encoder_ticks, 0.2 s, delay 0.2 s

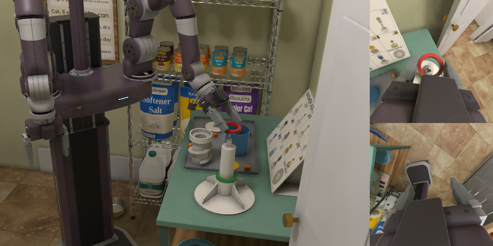R joints 16 9 24 126 0 21 -16, 320 -261 273, 0 0 -100, 0 -100 0, 94. L joints 16 7 43 118 0 -37 0, 471 310 299, 73 21 -65, 28 -96 0, 67. Torso joints 843. Base. Camera 1468 -553 968, -74 50 -46, 55 84 3
2226,2153,2318,3484,2049,2285,1869,94,2236,2128,2532,3386,2046,1626,2050,67,843,0,0,2048

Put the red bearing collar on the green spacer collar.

2227,2153,2318,3484,2049,2285,1869,94,2238,2225,2505,3306,2041,1749,2052,57,843,0,0,2048
